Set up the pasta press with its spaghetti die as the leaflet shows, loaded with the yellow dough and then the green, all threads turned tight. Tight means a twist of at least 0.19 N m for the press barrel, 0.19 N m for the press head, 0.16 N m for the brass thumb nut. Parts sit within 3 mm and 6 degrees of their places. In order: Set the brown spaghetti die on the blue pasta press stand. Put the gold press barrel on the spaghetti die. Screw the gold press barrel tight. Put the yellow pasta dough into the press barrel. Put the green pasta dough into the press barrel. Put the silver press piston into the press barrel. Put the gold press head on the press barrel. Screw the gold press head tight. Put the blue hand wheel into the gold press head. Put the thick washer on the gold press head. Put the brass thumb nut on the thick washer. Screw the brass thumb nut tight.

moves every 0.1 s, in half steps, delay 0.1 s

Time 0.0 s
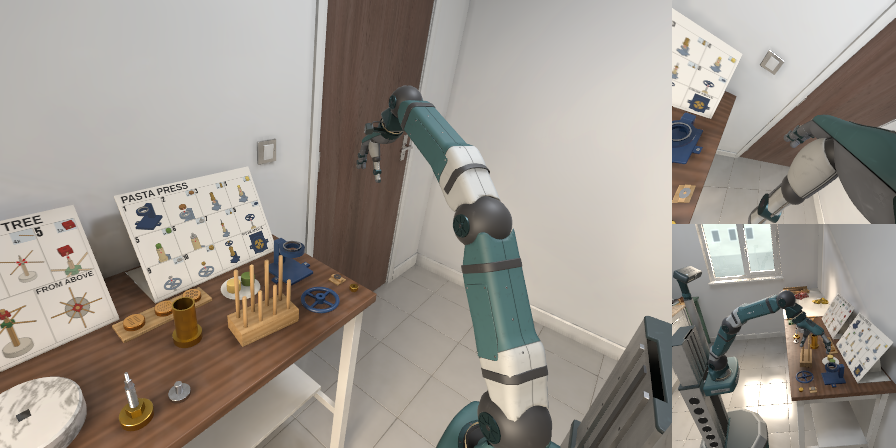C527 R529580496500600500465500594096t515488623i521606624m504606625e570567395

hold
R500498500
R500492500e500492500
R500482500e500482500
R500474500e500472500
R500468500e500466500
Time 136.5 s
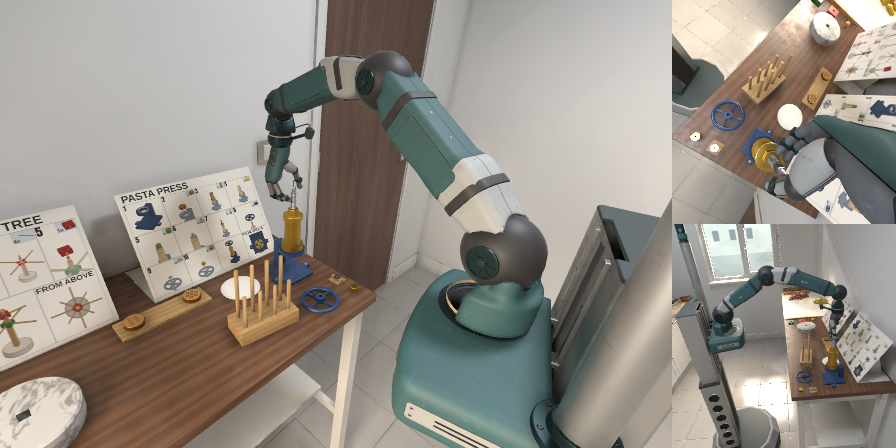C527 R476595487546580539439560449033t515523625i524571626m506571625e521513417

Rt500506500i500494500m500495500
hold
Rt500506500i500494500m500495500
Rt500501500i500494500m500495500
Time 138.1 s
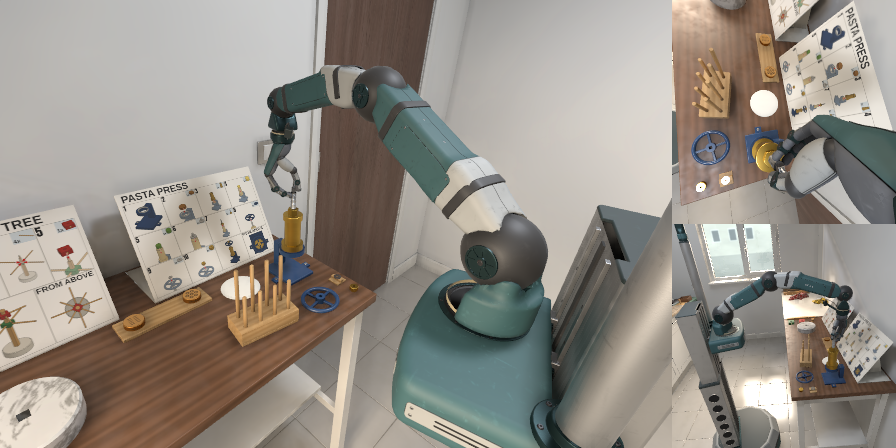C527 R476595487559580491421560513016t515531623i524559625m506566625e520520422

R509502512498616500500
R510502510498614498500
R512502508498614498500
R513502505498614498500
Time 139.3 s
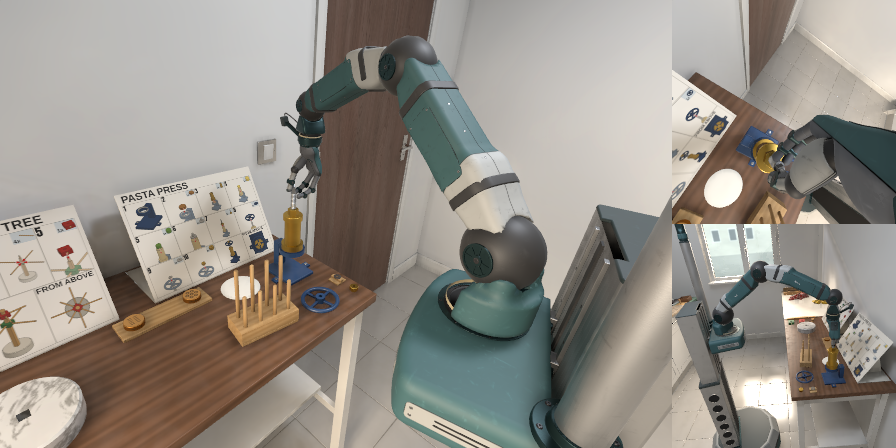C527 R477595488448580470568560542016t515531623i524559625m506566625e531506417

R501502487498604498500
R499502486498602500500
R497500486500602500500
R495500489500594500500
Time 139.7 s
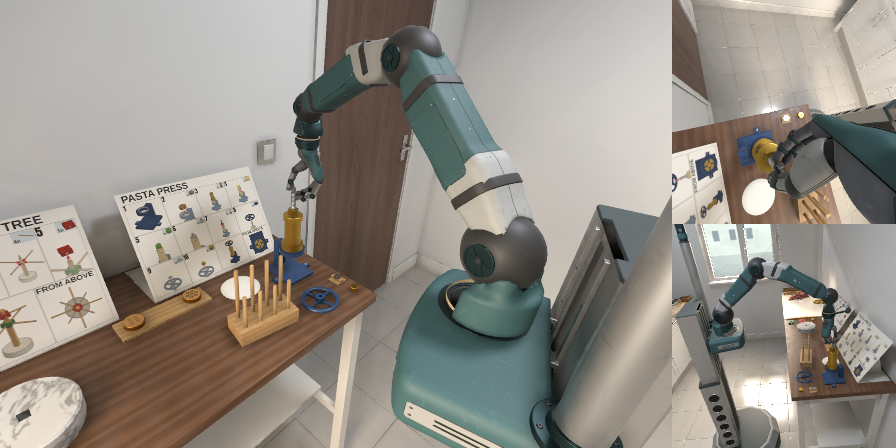C527 R477595487441580513578560482016t515531623i524559625m506566625e531503413

R496500491500560500500t502515496m499488495
hold
hold
hold
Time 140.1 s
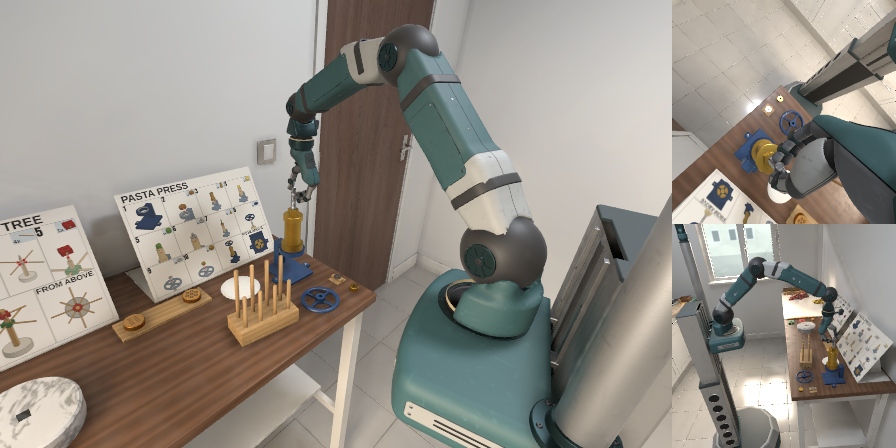C527 R477595487454581537563559449015t513531623i523557624m507566625e529503412

Rt502508499i500498500m500494498
R497500497505496503500t500501500i500501500m501500500
R497500497505494503500t500498500i500502500m500502500
R500500498502486502500t500497500i500504500m500504500
R500500502500454502500t501490500i501516500m499511500
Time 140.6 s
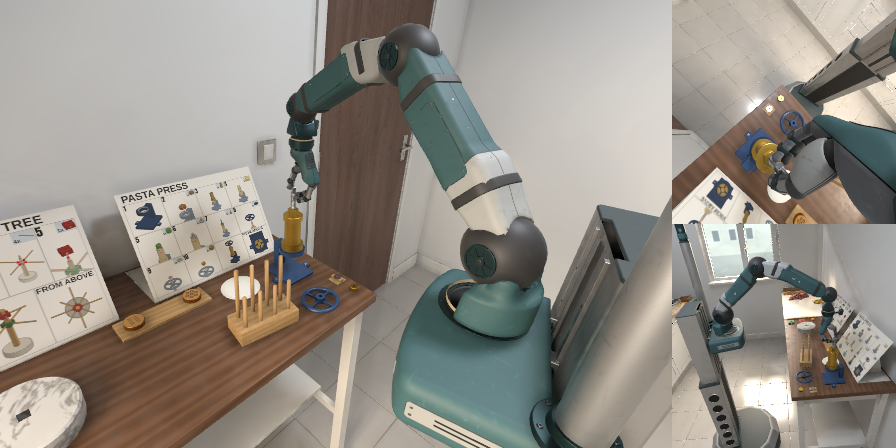C527 R477595487453580537563560451019t513529624i524558625m507566625e529503412

R501500506500418502500t502475500i501529500m500521500
R502500510500400502500t502475500i499531499m500519500
R501500512500396502500t501486500i499516500
R499500513500396502500t500497500
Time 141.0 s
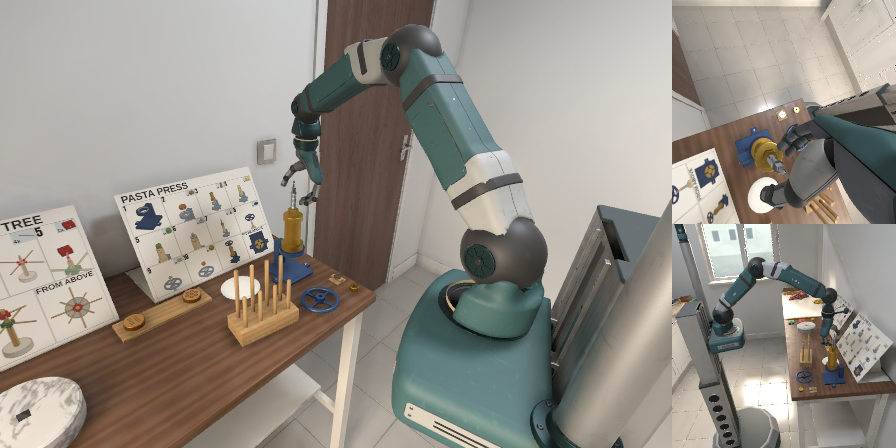C527 R477596487441580509579560487063t515507624i524586625m507585625e530503414

R498500511500394500500t500501500i500498501
R496500509500394500500
R493500508505398503500
R495500503521420510500
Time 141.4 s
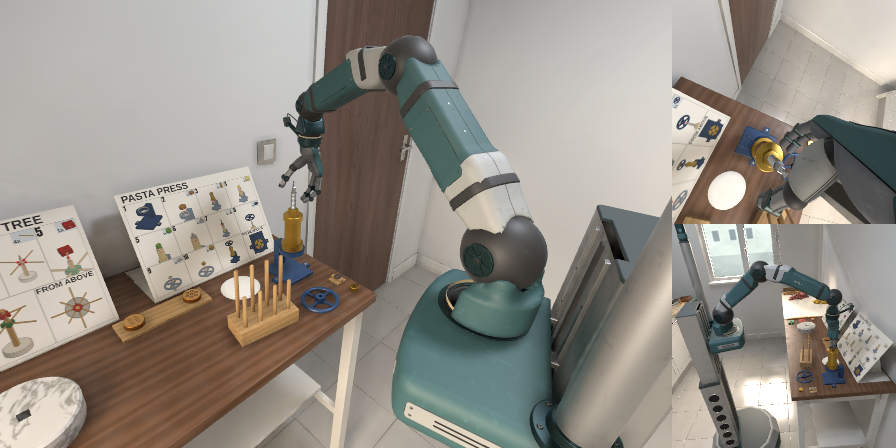C527 R477596488451580465566560545070t515504624i524589625m507590625e530508418

R500502498538446516500
R503500493548460522500
R505500493551464519500
R503502493553466517500
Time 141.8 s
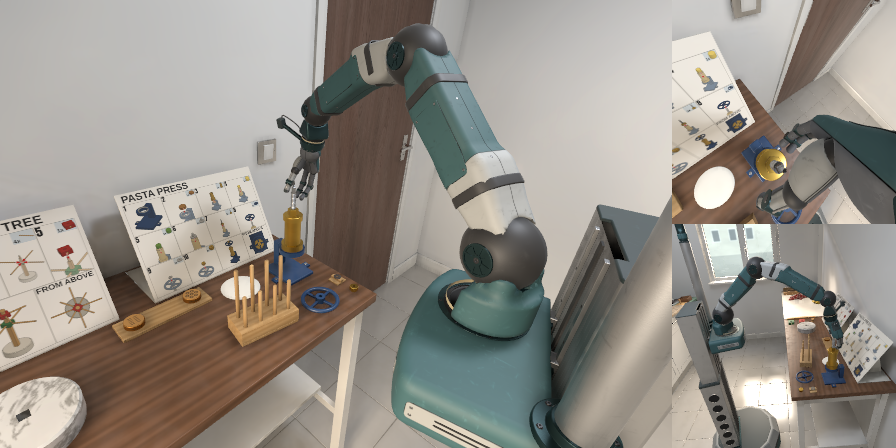C527 R477596488461585464531549581070t515504624i524589625m507590625e534501413

R503504495552468515500
R503504493554470513500
R503508493553472509500
R499522496535478501500
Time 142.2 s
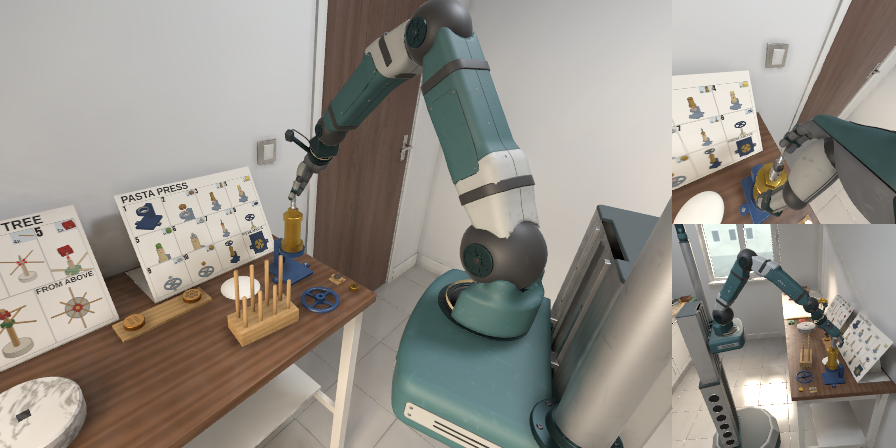C527 R477597487458590488505515599070t515504624i524589625m507590625e538494405

R498538498515484493500
R496552501504486489500
R497558503501486487500
R498552500499488488500
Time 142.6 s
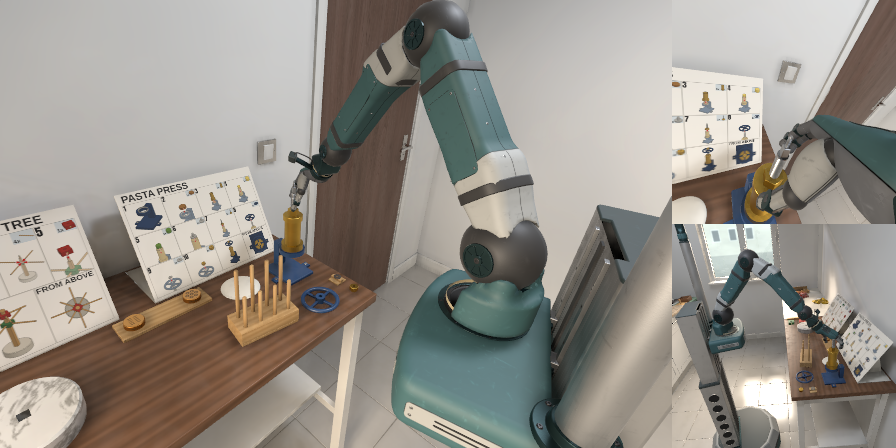C527 R477604487462592497491499600070t515504624i524589625m507590625e537495407

R498542500500490490500
R498526500
R500514500502496498500
R502506500
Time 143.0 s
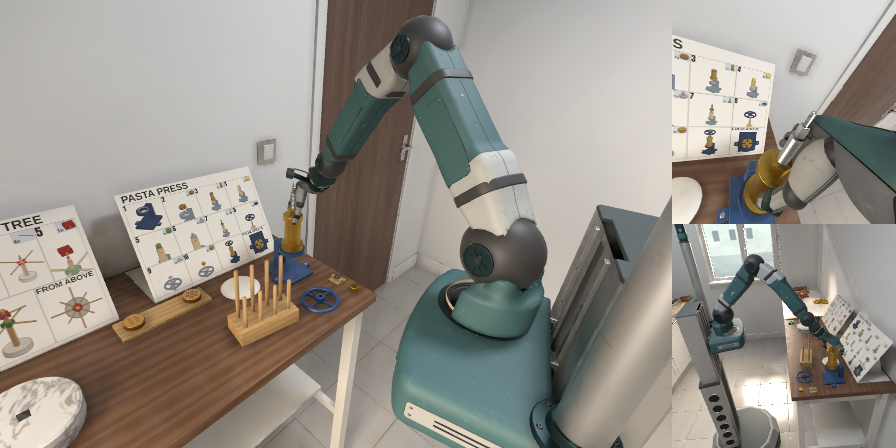C527 R477613487469595495484500599070t515504624i524589625m507590625e534500412

hold
hold
hold
Rt500506500i500495500m500495500
R498500500498500498500
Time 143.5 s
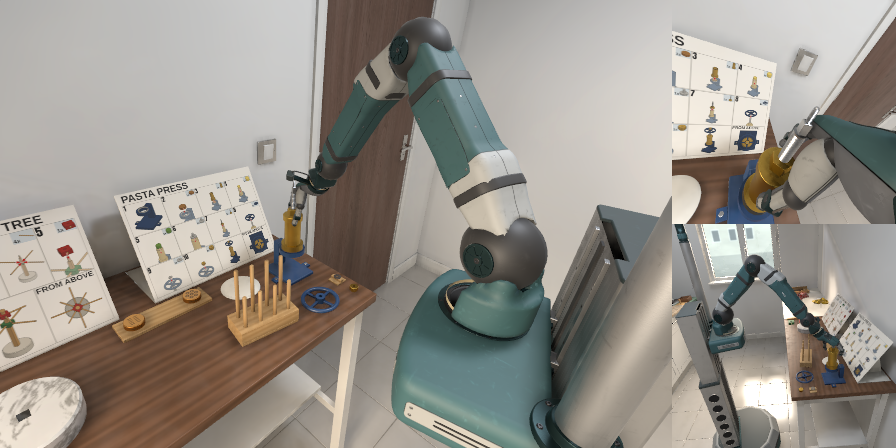C527 R477614487469595495483500598070t515504624i524589625m507589625e534500412

Rt500505500i500495500m500495500
R500500500500500500500t500505500i500495500m500495500
Rt500505500i500495500m500495500
Rt500499500i500495500m500495500
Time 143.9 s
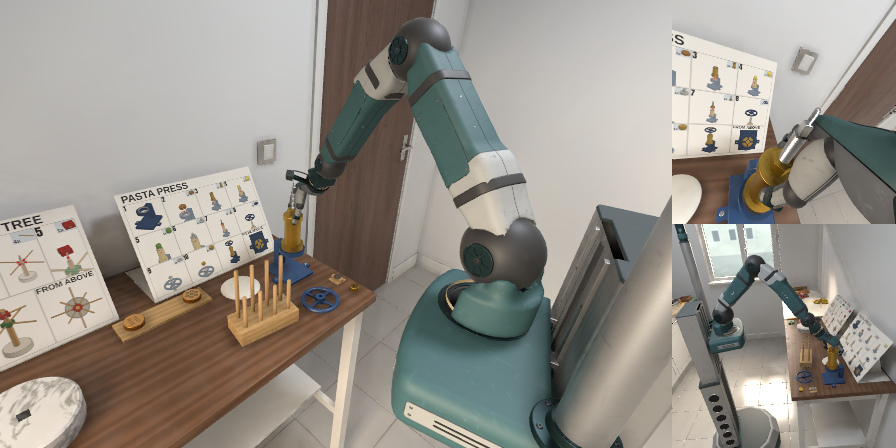C527 R477614487470595494483500598056t515511624i524582625m507583625e533501412

Ri500499500m500495500
R500500500498504502500t500505500i500498500m500498500
R503502497498518517500t501520498i499493499m500494499
R507504496497534533500t502530495i499486498m499488497
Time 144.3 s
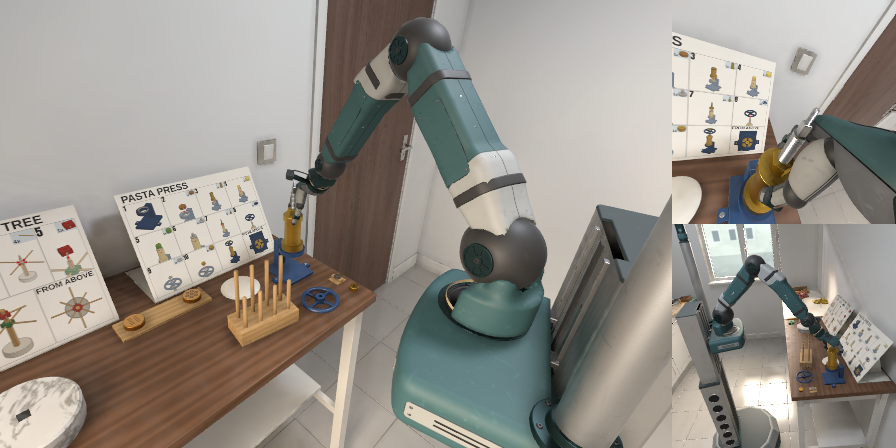C527 R477614488467594495485501599053t515511624i524580626m507580625e533501412

R507504496499540543500t503531493i499484497m499484495
R508506498502538545500t505532493i498482497m499482495
R508506498504532544500
R507506496505528544500
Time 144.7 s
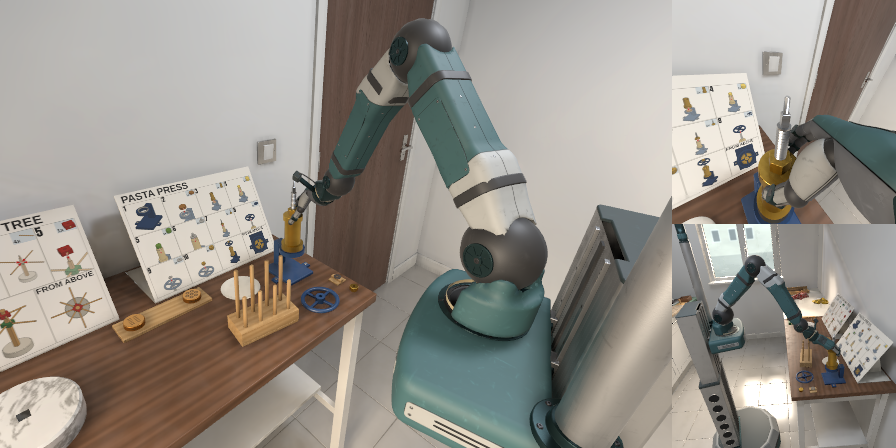C527 R477614487441580507512500599050t513514624i524579626m507580625e534501413

R507508496510524545500
R507508496509520543500
R506508499506512527500t509531493
hold
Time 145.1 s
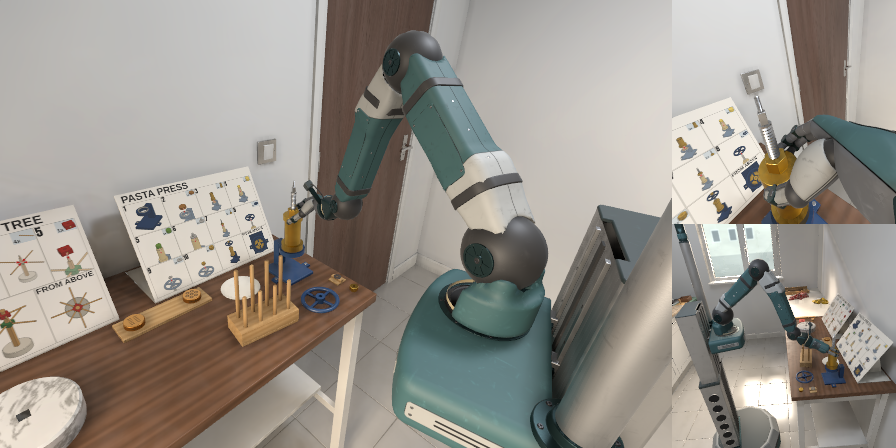C527 R477614487422559521527500596049t511515624i525578626m507580625e532505416

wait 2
Rt505516498i498492499m499490498
Rt499500500i499500500m500499500
Rt500498500i500502500m500502500
Rt500496500i500504500m500504500
Rt501490500i500510500m500510500
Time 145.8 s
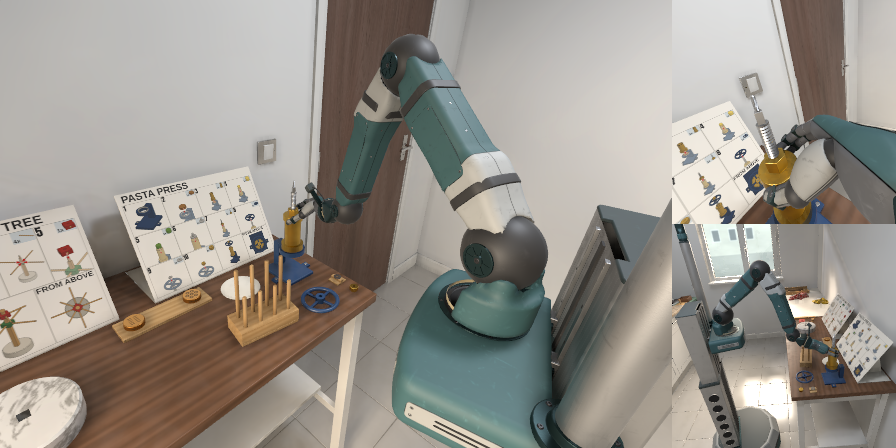C527 R477615487421557522527500596053t511513624i525580626m507582625e531506417

Rt503488500i499513499m500512500
Rt503492500i499508499m500506500
Rt503497500
Rt502500500i500499500m500498500
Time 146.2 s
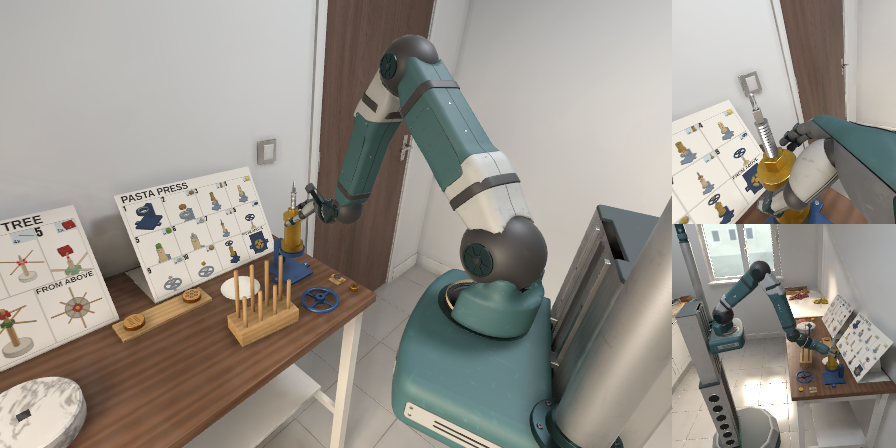C527 R478615487421557522527500596076t513502624i524592625m507593625e531507418

Rt501501500
R502490500
R507472496499500496500
R526484486499498488500
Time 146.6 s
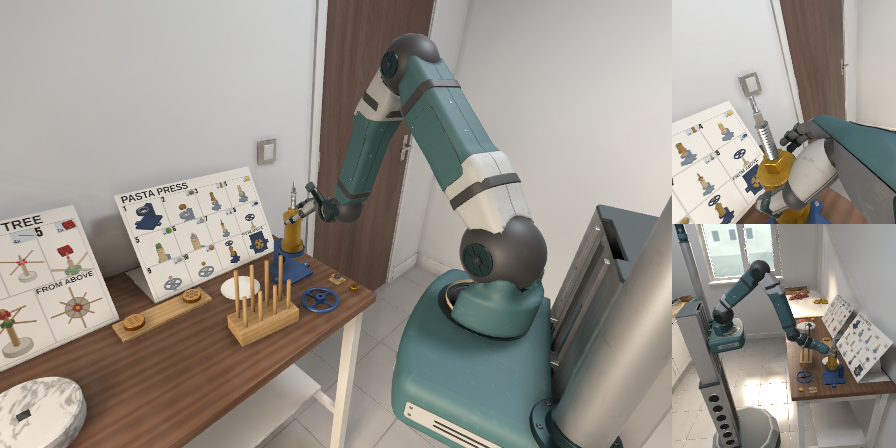C527 R478614487421557522528500596074t515502624i524591625m507591625e531506417

R547520473499494476500
R560554464498492470500
R562568458497490468500
R558572448496488470500
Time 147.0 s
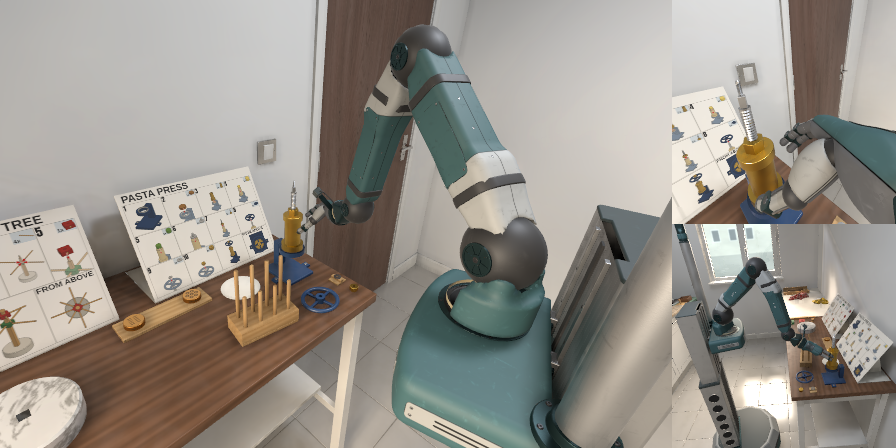C527 R488620481431570518523497597074t515502624i524591625m507591625e535503416

R553570441496486470500
R550570438494486471500
R548568438494484473500
R544564441494484473500
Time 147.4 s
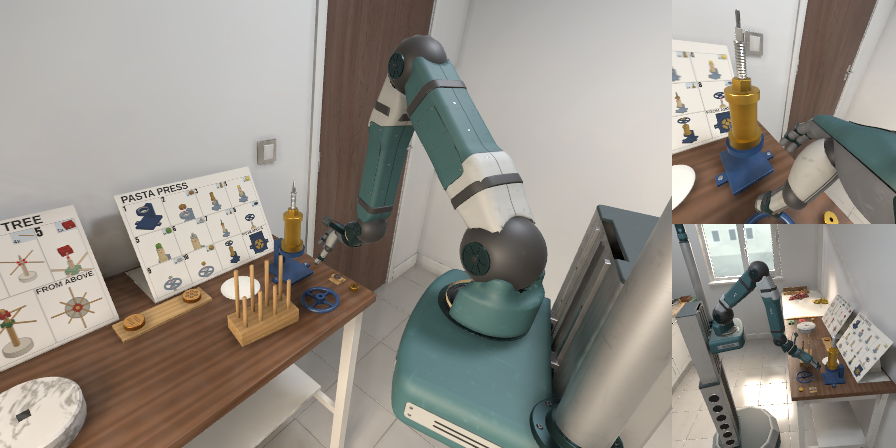C527 R500635468446584510513497599074t515502624i524591625m507591625e535506420

R539558446492484475500
R533546456494488481500
R524534468495492487500
R516522480496494491500
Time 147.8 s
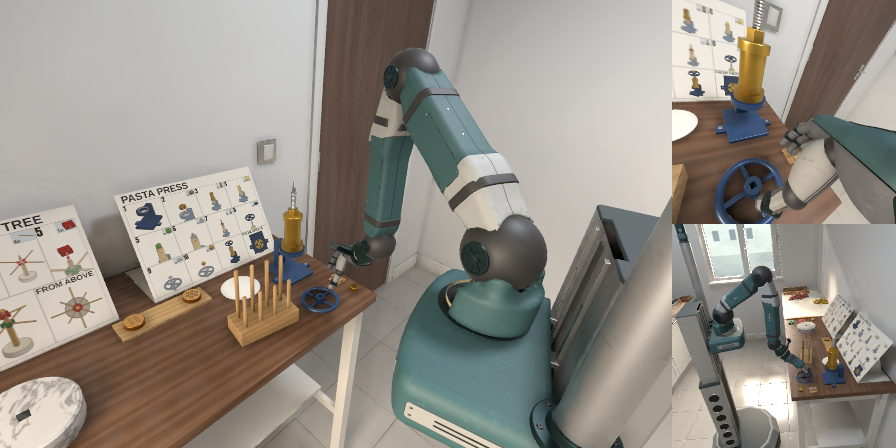C527 R508647457460592501502500600074t515502624i524591625m507591625e534511424

hold
hold
hold
hold
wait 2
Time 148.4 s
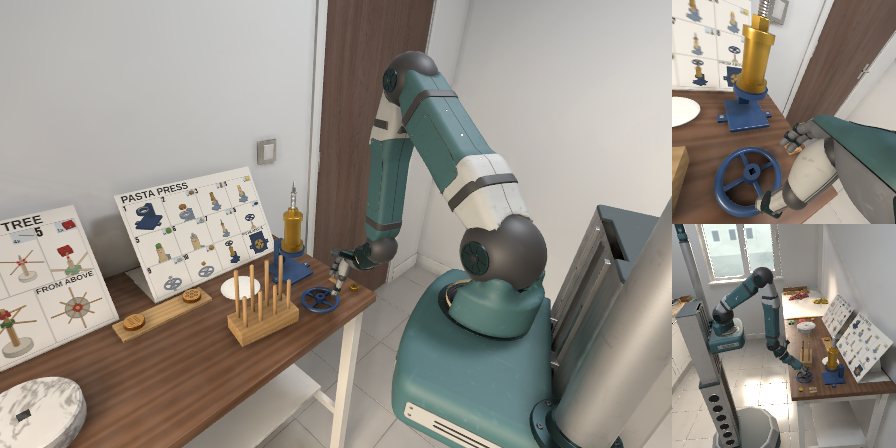C527 R510648456463593499500501600074t515502624i524591625m507591625e534513425

R498500500
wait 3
Ri499501500
Rt500497501i497504501m499487497
Rt500492500i494509500m498465482
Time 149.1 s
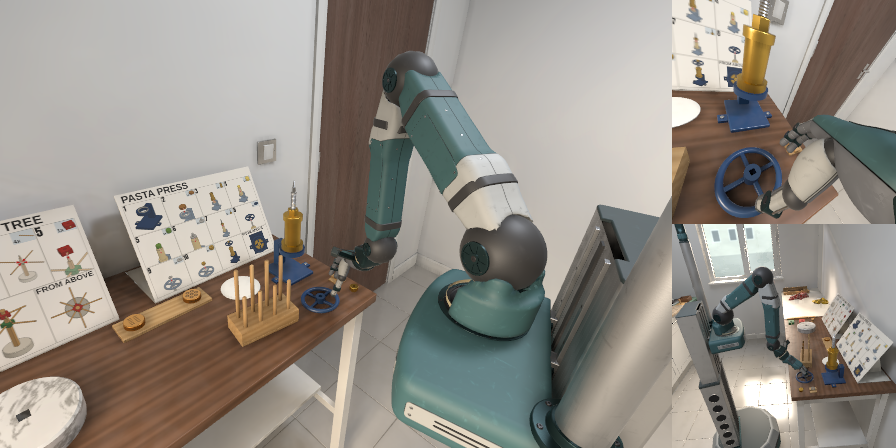C527 R510648456463593499500501600074t515502624i524592625m507591625e534513425

Rt500488499i493511499m499459463
Rt500489498i494509498m501470455
hold
hold
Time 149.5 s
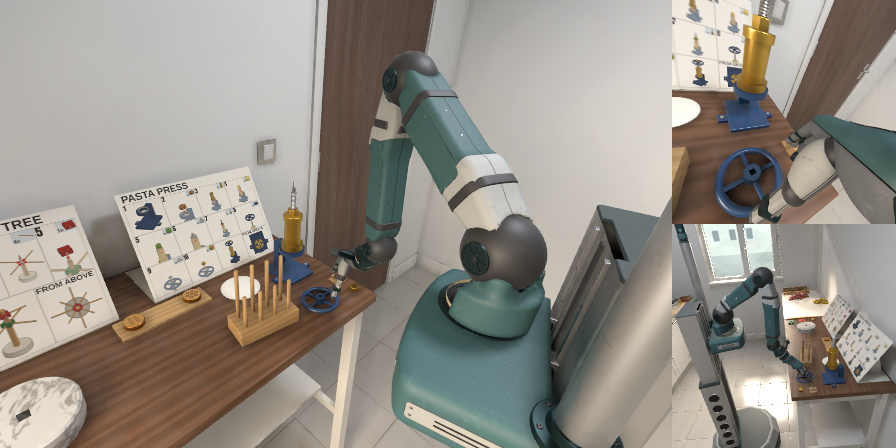C527 R510648456463593499500501600071t515489623i516605624m506545582e534513425

Rm500499496
hold
R498502500t500517502i500489502
R494508499502498500500i500488502
R490512500502496500500t500514501i500488501
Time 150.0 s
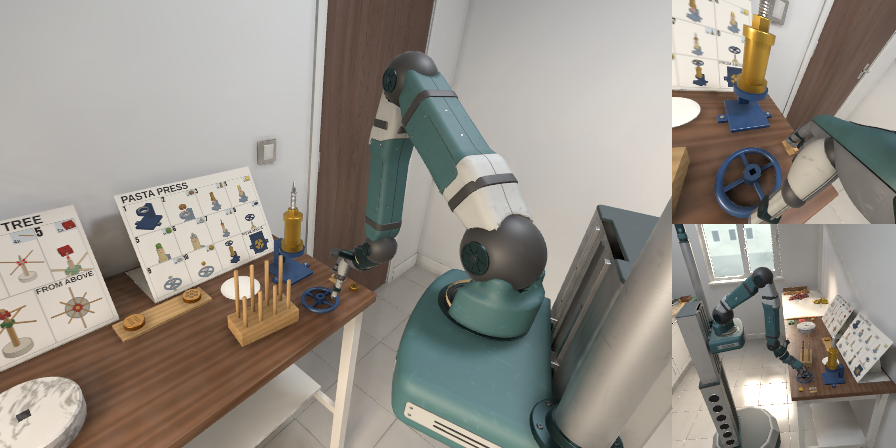C527 R509649456463593499500501600066t515492624i515603625m506544574e534513425

R488512501502496498500t500510500
R488512501500496498500t500510500i500498498
R488514501500496500500t500512500i500495499
R488514501500496500500i500491499
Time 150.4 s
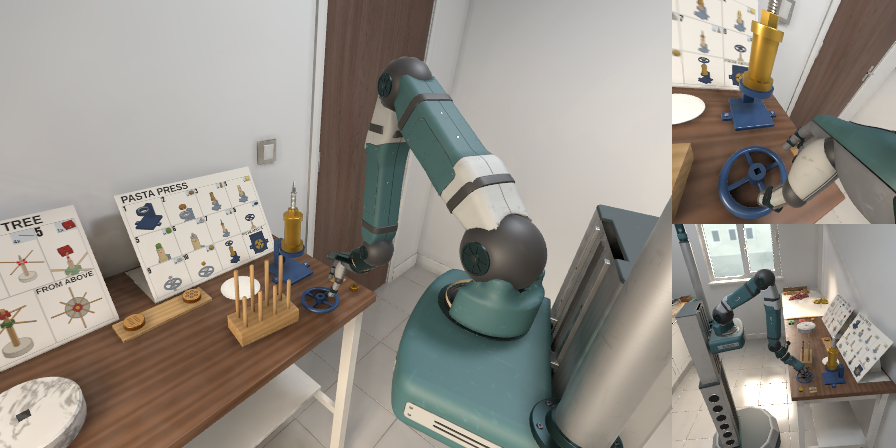C527 R507651456463593499497500600042t515510625i515590626m506544574e532515426

R488514501500496500500t500502500i500489500
R490514500500496500500t500501500i500494500
R492512500t500502499i500495500
R492512500500498500500t500499500i500499500
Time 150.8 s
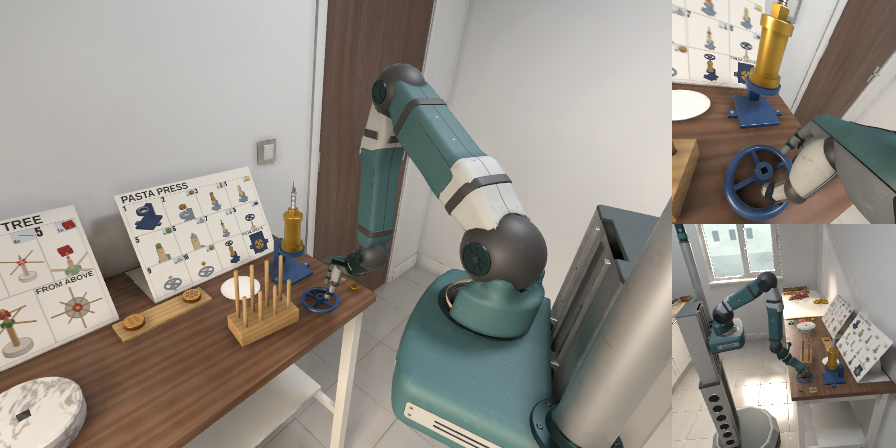C527 R505654456464593498495500600030t515516625i515579626m506544574e530518427

R492512500500496500500t501507499i501490499m500500499
R492514500t501500500i500499500m500499500
R492514500t501510499i501491499m500500499
R494512499500498500500t499498500i499503500m500500501
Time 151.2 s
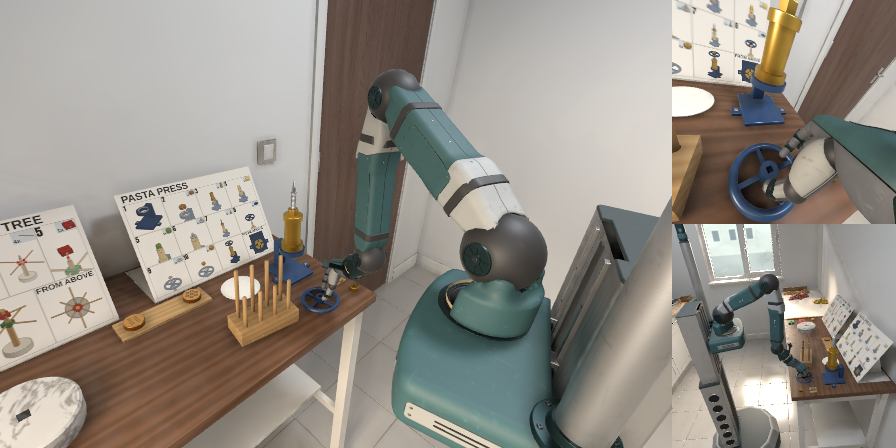C527 R503657456464593498493500600023t515520624i516573625m506544574e528521428

R494512499t499497500
R494512499500498500500
R494514499t500498500
R496510501
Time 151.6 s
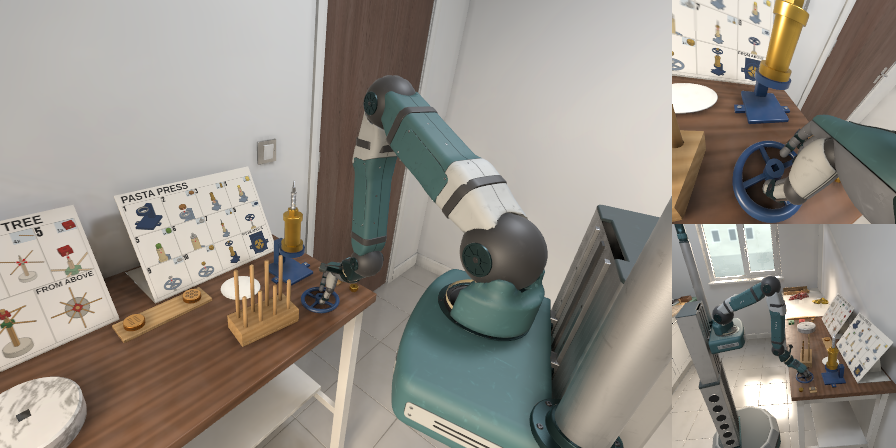C527 R502660456464593497492500600025t515519624i515575625m506544575e527524428

R498506500
hold
hold
hold
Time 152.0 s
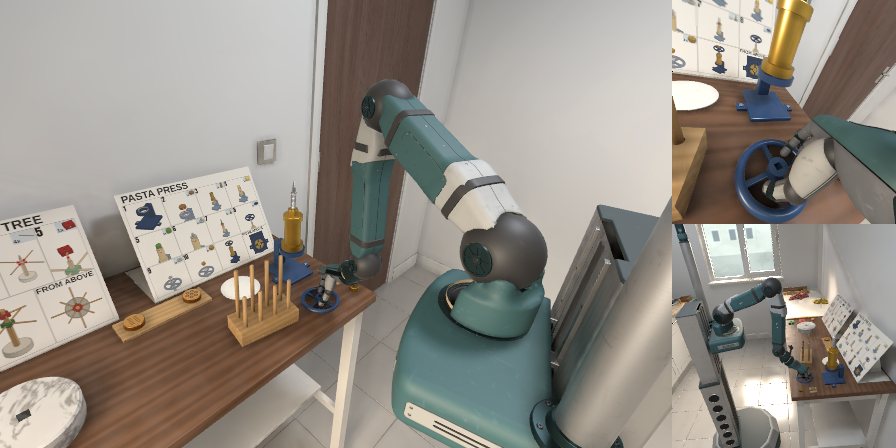C527 R501661456464593497491500600026t515519624i515575625m506544575e526525429

Rt500505500i500496500
hold
Rt500505500i500496500
Rt500504500i500496500
Rt500504500i500496500
Ri500496500
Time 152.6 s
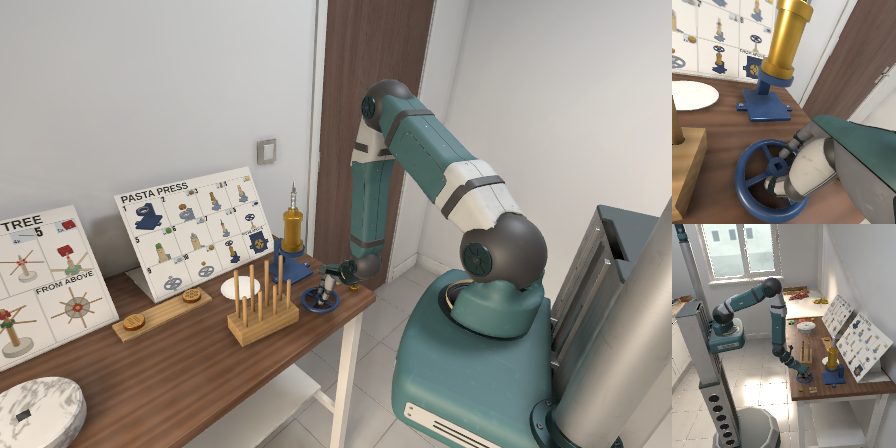C527 R501661456464593497491500600017t515525624i515570625m506544575e526525429

Rt500501500i500496500
Rt500499500i500496500
Ri500496500
Rt500504499i500497499m500500499
Rt501510498i501492498m500500497
Rt501516496i502487496
Ri502486496m500500497
Rt501515496i502486496m500500497
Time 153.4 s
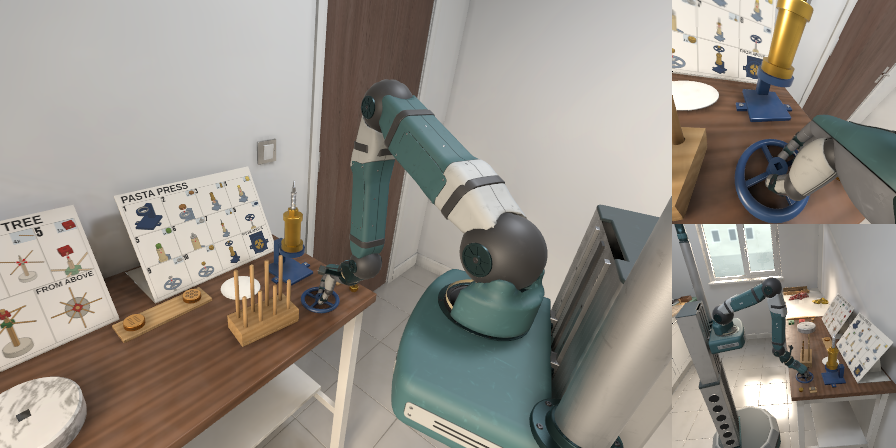C527 R501661456464593497491500600012t515527624i515565625m506544572e526525429

Rm500500497
Rm500500497
Rm500500497
R502500500499506506500
R503500497500518518500m500500497
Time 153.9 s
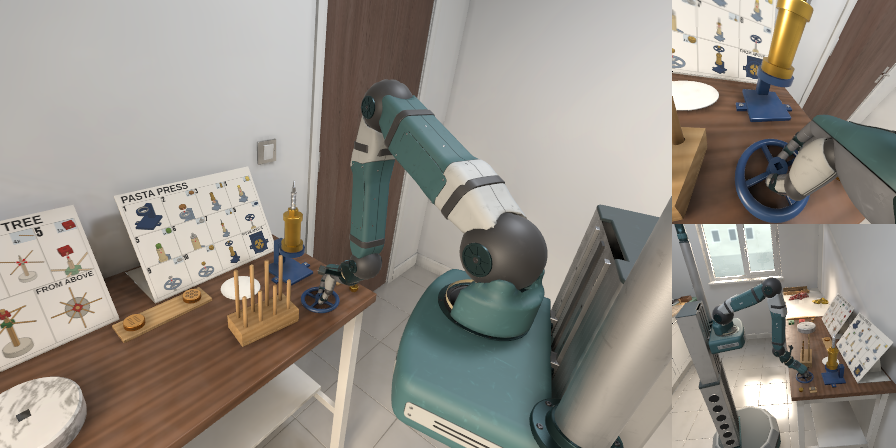C527 R501661456464593497491500600012t515527624i515565625m506544568e526525429

R505502497500526527500
R505502497500526529500m500500497
R504502499502524530500
R503504497504522530500
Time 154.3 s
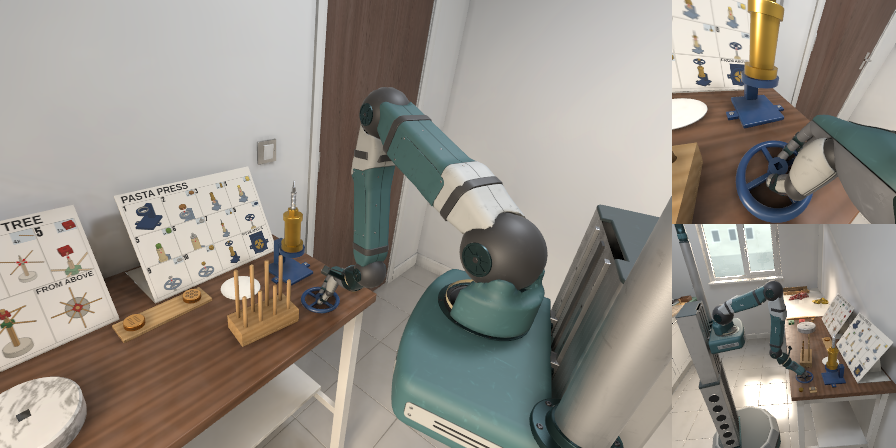C527 R501661456450586503507500600012t514528624i515565625m507544565e525530431

R505504497504520530500m500501499
R505504497506518529500
R502502498503508516500
R498498500497494488500
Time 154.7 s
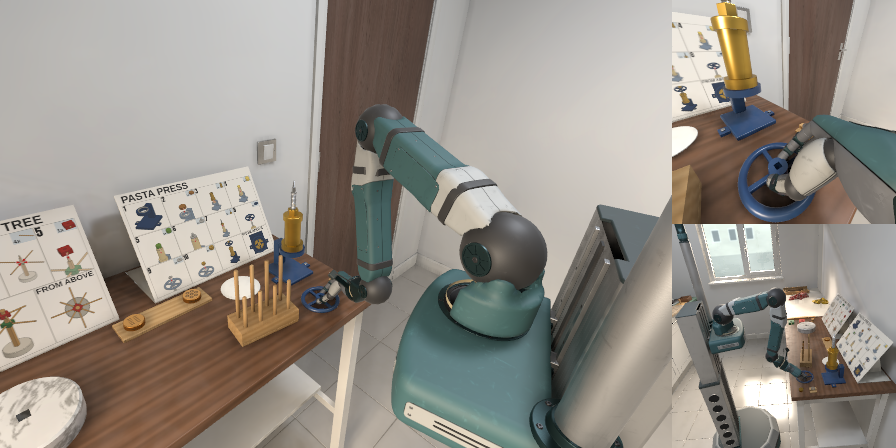C527 R502661456434573515522500598012t514528624i515565625m507545563e524539434

R497496503495486479500
R498498500499492486500
hold
hold
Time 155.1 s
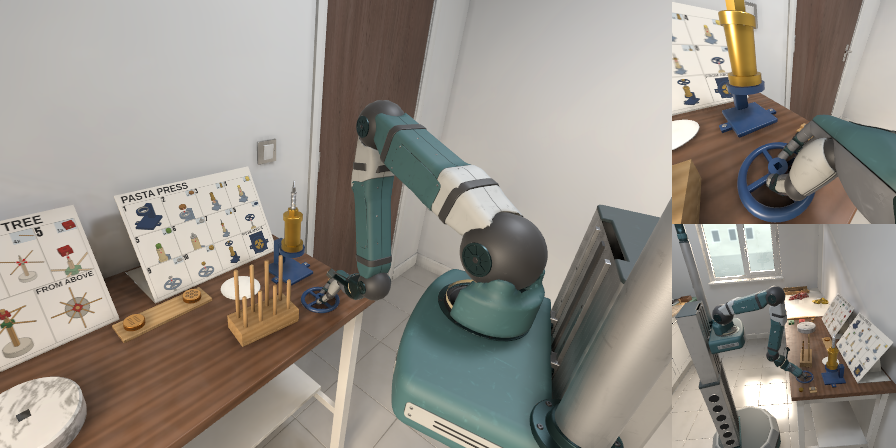C527 R502661456439579511517500599012t515528624i515565625m507545563e525535433

R500498500500500500500
hold
R500488500
R498468500
R497444503
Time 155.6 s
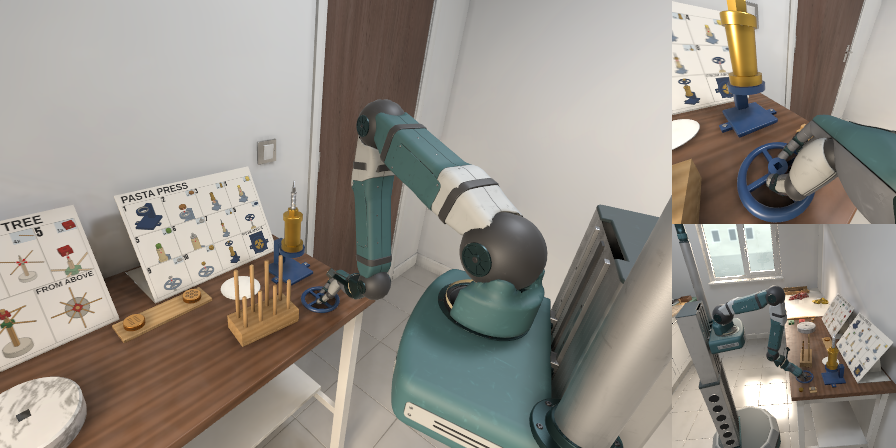C527 R502661456439579511517499599012t515528624i515565625m507545563e525534433

R493422508
R490406510
R487396513t503515496
R485392514500498500500
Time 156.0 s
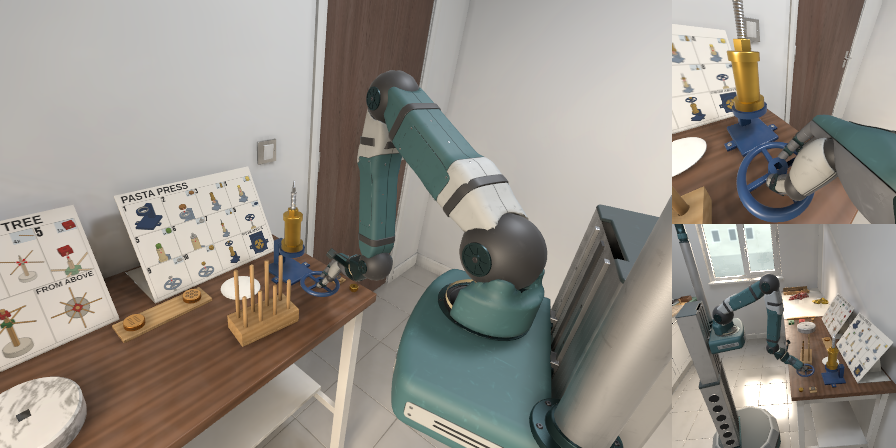C527 R500646457439579511516500599012t515528624i515565625m507545563e529518426

R485392514
R483392516
R481392516
R481394518500498500500
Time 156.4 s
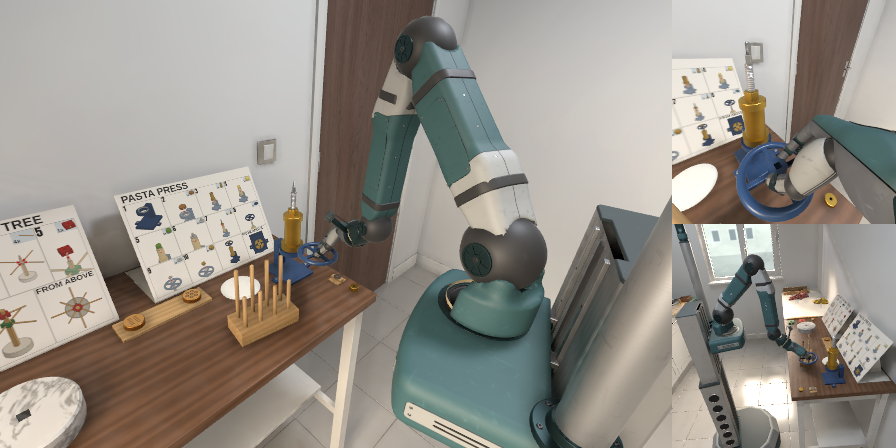C527 R497623460439579510516500599012t516528624i515565625m507545563e537498410

R480392519
R478392521500498500500
R476394524502496500500
R473398528
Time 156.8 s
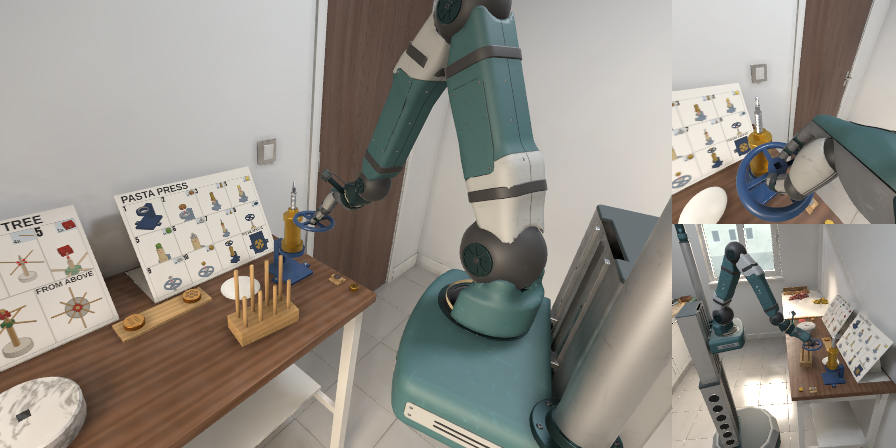C527 R493600464439579509514500599012t516528624i515565625m507545563e547485393

R471402537500498500500
R464416549
R453434568
R451460574
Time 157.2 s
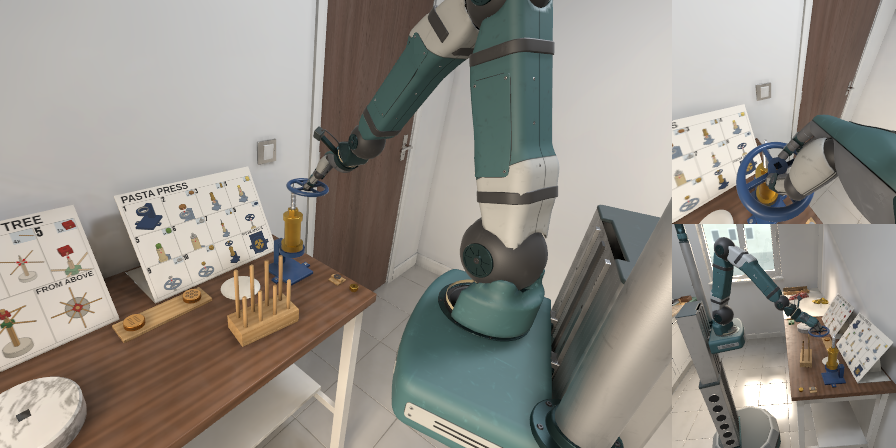C527 R487580472439579509513499599012t516528624i515565625m507545563e552481384

R452486572
R466508552
R484522528
R498524509
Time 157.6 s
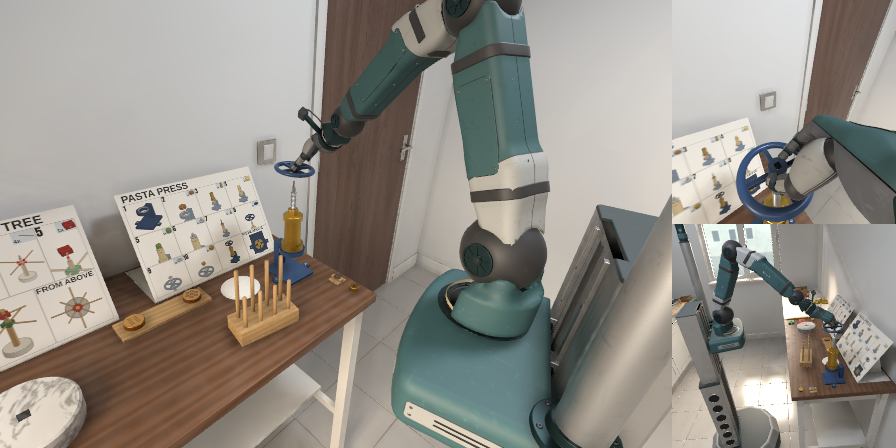C527 R477576486439579508512500599012t516528624i515565625m507545563e546485392

hold
hold
hold
hold
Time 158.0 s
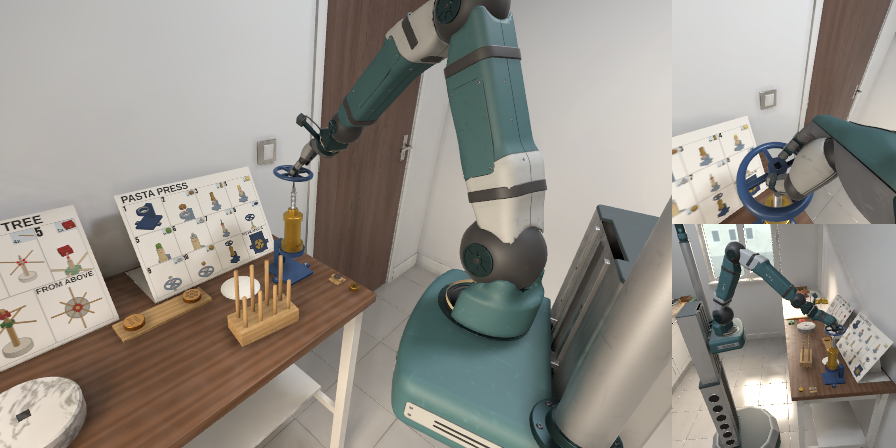C527 R477579487439579508513499599012t516528624i515565625m507545563e545486395

hold
hold
R500500500498500500500
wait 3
R502508498503494493500
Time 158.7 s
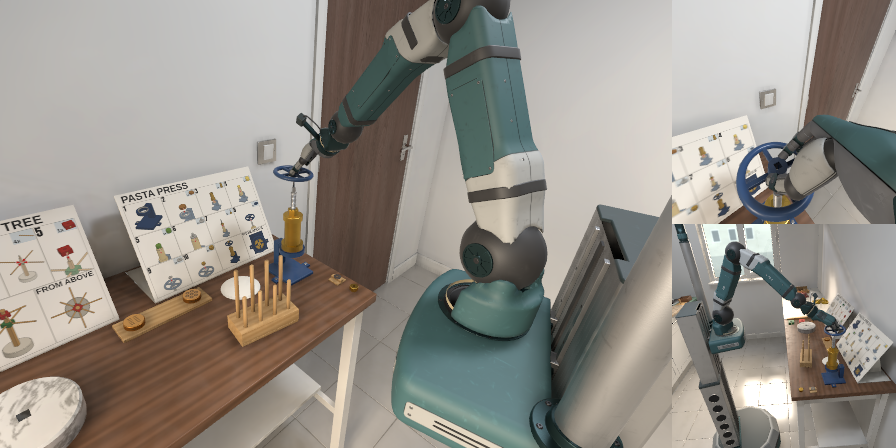C527 R477579487439579508513500599012t516528624i515565625m507545563e545486395

R502520498503490487500t501514496i502485495
R500524498502492489500
R500522500
R500518500
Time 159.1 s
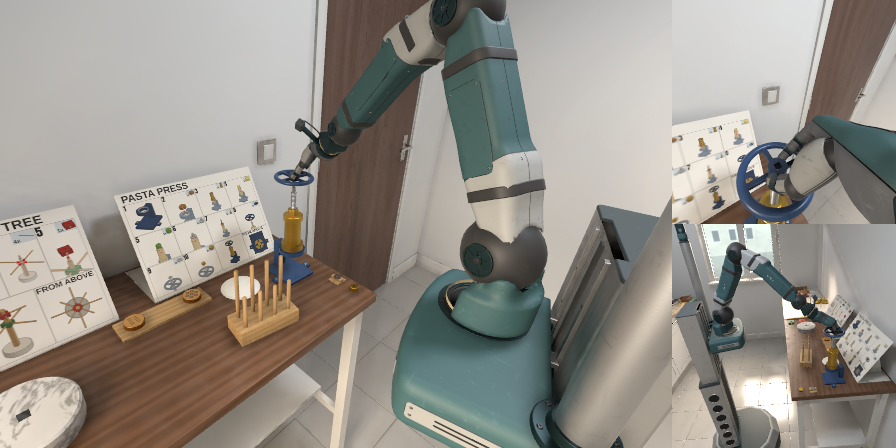C527 R477583487443582506508498600012t516528624i515565625m507545563e544487396

R502516500
R500516500
R500514500
R500510500
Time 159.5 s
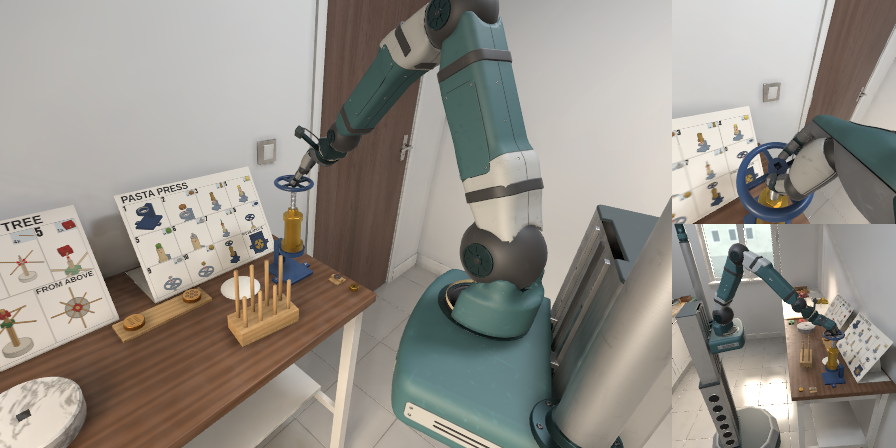C527 R477587487444582506508498600012t515527624i515565625m507545563e543488398

R502508500
hold
R500504500500500500500
hold
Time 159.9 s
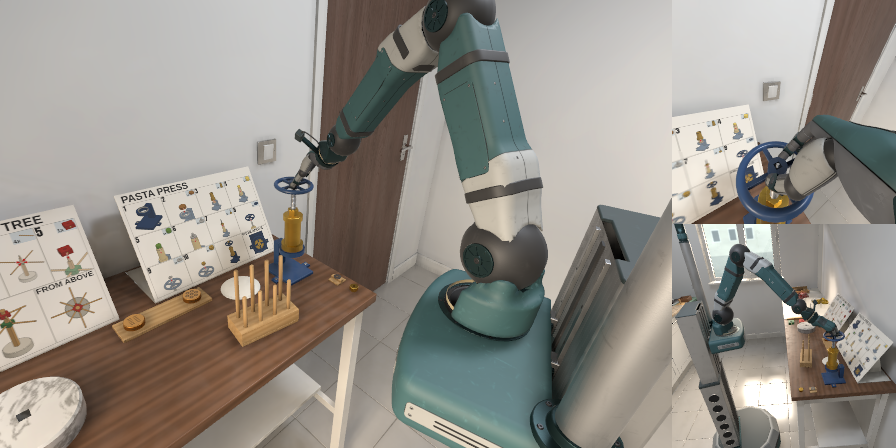C527 R478588487443582507508498600012t516527624i515564625m507545563e542489399

hold
R500488498t500515496
R500474500
R500464500
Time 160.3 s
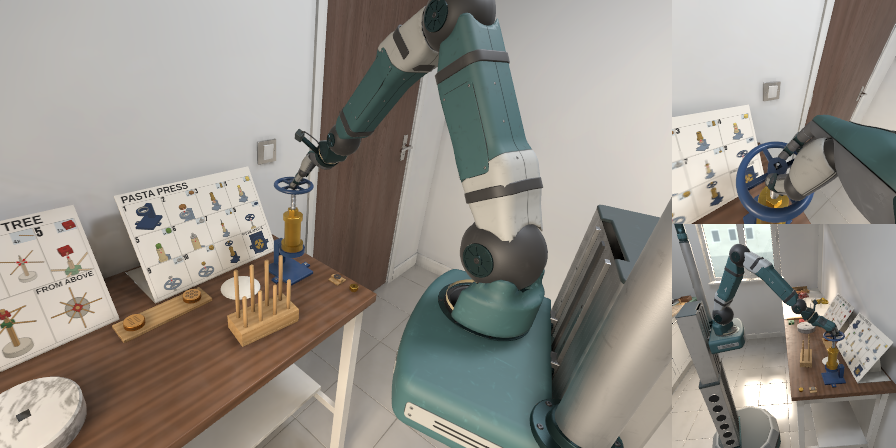C527 R477588487444582506508498600012t516527624i515564625m507545563e543488399

R502468500
R500480500
hold
hold
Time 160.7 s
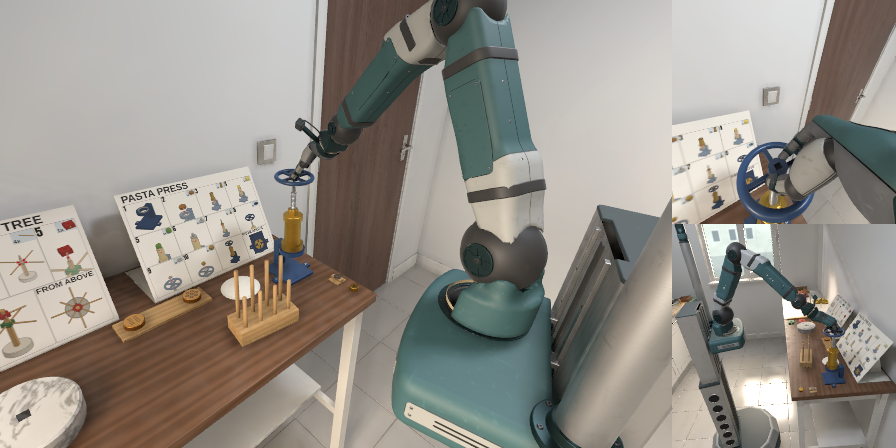C527 R478582487444582506508498600012t515527624i515564625m507545563e544487396

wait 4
R500500498
hold
hold
hold
